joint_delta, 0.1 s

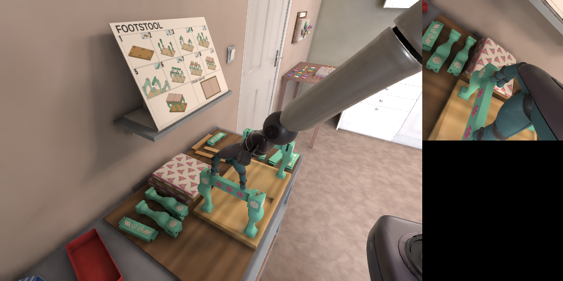R joints 19 21 1 120 9 1 -10, 502 -127 223, 0 0 -100, 95 -30 0, 84, tips 15 -2 125, 24 97 125, 7 96 125, -9 41 64, -21 39 58. Torso joints 741. Base. Camera 389 325 659, 30 -78 -55, -93 -36 1

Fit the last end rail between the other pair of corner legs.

R495497496500501501501502t500499500i500500500m500501500r500500501l500500502 B500500500
